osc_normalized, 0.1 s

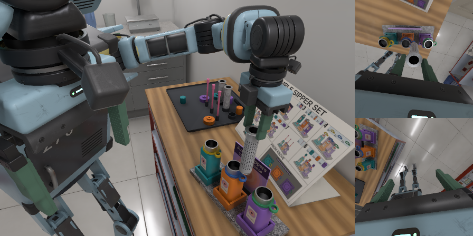R 396 -174 458, 0 0 -100, 0 -100 0, 110. L 539 159 334, -1 0 -100, 72 -69 -1, 42. Base. Camera 587 -290 658, -40 71 -57, 88 48 -2

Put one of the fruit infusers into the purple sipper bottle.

[0.000, 0.000, 0.000, 0.000, 0.000, 0.000, -1.00, 0.085, -0.055, -0.010, 0.003, 0.000, 0.074, 0.42, 0.000, 0.000, 0.000]
